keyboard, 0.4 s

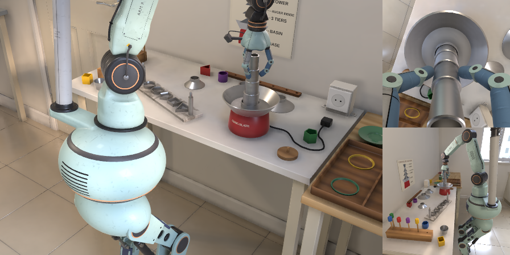R 210 608 1365, 0 100 0, 60 0 80, 40, tips 0 -28 146, 24 14 146, -24 14 146. Base. Camera 828, 0 52 86, 100 0 0

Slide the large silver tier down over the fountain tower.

> r1 z19 thumb 0 -4 0 index 4 2 0 middle -4 2 0
